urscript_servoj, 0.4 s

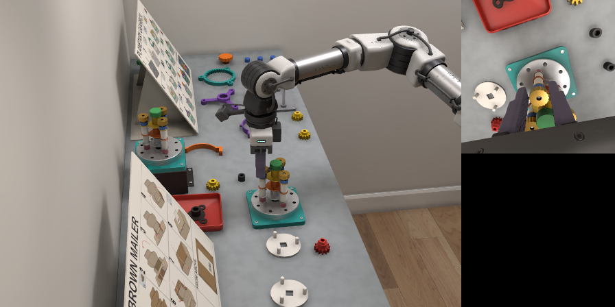R joints 76 103 -89 97 -77 90 29, 709 -229 924, 0 0 -100, -12 -99 0, 29. Torso joints 580. Base. Camera 900 930 1740, -9 -83 -55, -99 12 -3
servoj([1.3193, 1.7940, -1.5454, 1.6974, -1.3477, 1.5657, 0.5034])
rq_move(189)
set_torso([0.580])
set_base([0.000, 0.000, 0.0000])

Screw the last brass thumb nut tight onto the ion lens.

servoj([1.3127, 1.7454, -1.5029, 1.7053, -1.3887, 1.6171, -0.3809])
rq_move(221)
set_base([0.000, 0.000, 0.0002])
